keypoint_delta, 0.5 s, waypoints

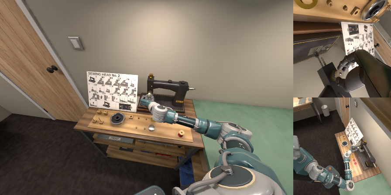R 18 479 515, 16 0 99, -85 52 14, 17, tips 14 30 124, 23 61 125, 7 61 125, -9 41 58, -21 40 53. Base. Head -21 44. Camera 654, 0 69 72, 100 0 0

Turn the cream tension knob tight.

R499500500508525500489474502t500500500i500501500m500500500r500500500l500500501 B500500500
